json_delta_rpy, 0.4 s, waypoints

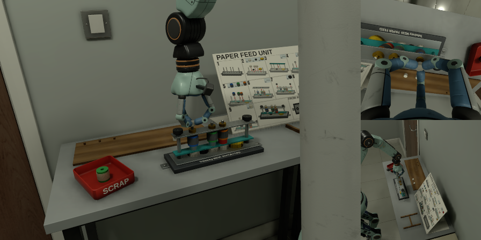R 402 127 109, 0 0 -100, 38 93 0, 11, tips 0 -15 132, 10 6 132, -13 7 132. Base. Camera -199 371 357, 89 -31 -34, -36 -93 -7

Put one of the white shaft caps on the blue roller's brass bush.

{"arm": {"position": {"x": 0.0, "y": 0.0, "z": -4.6}, "grip": 0.00, "thumb": {"thumb_x": 0.0, "thumb_y": 6.8, "thumb_z": -4.1}, "index": {"index_x": -8.5, "index_y": -4.5, "index_z": -6.1}, "middle": {"middle_x": 9.2, "middle_y": -6.7, "middle_z": -7.0}}, "base": {"forward": -0.1, "left": 0.0, "turn_left": 0.0}}
